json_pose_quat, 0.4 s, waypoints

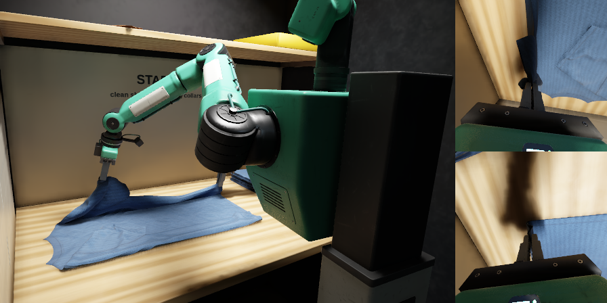R 688 -34 71, 23 8 -97, -97 -11 -24, 5. L 625 442 170, 24 20 -95, -97 14 -21, 2. Base. Camera -488 525 493, 87 -44 -21, -44 -90 4
{"right": {"position": [0.688, -0.034, 0.071], "rotation": [0.107, -0.741, 0.660, -0.059], "gripper": 0.005}, "left": {"position": [0.625, 0.442, 0.170], "rotation": [0.158, -0.656, 0.738, -0.002], "gripper": 0.002}, "base": [0.000, 0.000, 0.000]}

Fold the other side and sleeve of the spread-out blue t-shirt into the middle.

{"right": {"position": [0.677, -0.035, 0.063], "rotation": [0.140, -0.734, 0.657, -0.098], "gripper": 0.007}, "left": {"position": [0.593, 0.439, 0.143], "rotation": [0.173, -0.683, 0.709, -0.043], "gripper": 0.001}}
